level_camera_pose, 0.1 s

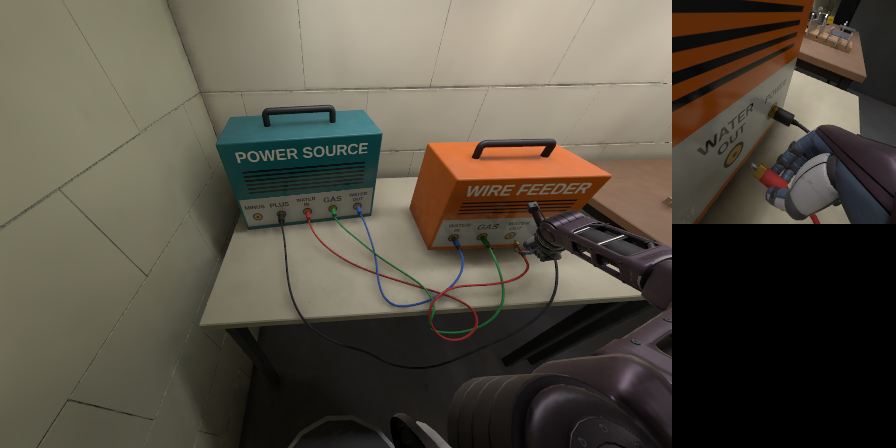R 544 504 427, -20 91 37, 98 17 10, 10, tips 13 27 104, 20 50 106, 5 50 105, -9 36 47, -18 35 43. Base. Head -24 43. Camera 1366, 0 68 73, 100 0 0
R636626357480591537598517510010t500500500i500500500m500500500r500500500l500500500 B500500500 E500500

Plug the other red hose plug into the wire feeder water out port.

R636626360480591537598517510000t501519493i498490497m500493497 E500501
